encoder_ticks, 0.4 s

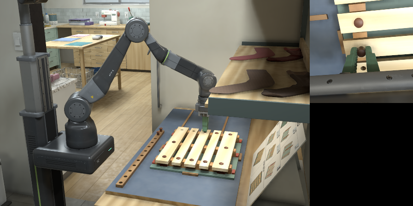R joints -20 45 73 0 62 21, 614 134 75, 0 0 -100, -1 -100 0, 15. Torso joints 445. Base. Camera 858 -1387 685, -29 91 -30, 96 30 -2
1819,2565,2874,2047,2755,2283,15,445,0,0,2048

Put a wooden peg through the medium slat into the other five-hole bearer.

1819,2572,2876,2047,2745,2283,30,444,0,0,2048
